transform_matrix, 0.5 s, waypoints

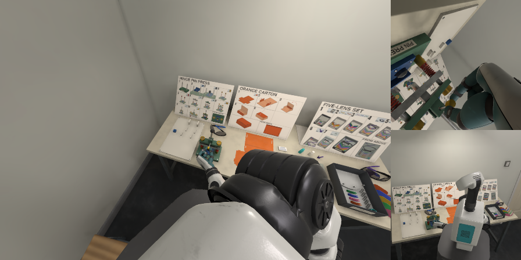R 280 -353 134, 50 -86 0, 84 49 -26, 2, tips 17 35 124, 17 58 126, 7 45 63, -10 43 56, -22 41 51. Base. Head -41 51. Camera 45 -54 763, 47 -42 -78, -66 -75 0
matrix: -0.223 0.836 0.502 0.280 -0.126 0.486 -0.865 -0.353 -0.967 -0.256 -0.003 0.134; gripper: 0.002; thumb: 0.017 0.035 0.124; index: 0.017 0.058 0.126; middle: 0.007 0.045 0.063; ring: -0.010 0.043 0.056; little: -0.022 0.041 0.051
base: 0.000 0.000 0.000
head: -0.723 0.888

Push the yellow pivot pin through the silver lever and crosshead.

matrix: -0.224 0.836 0.502 0.281 -0.125 0.486 -0.865 -0.353 -0.967 -0.257 -0.004 0.133; gripper: 0.000; thumb: 0.019 0.052 0.118; index: 0.019 0.041 0.119; middle: 0.006 0.045 0.063; ring: -0.010 0.044 0.055; little: -0.021 0.041 0.051
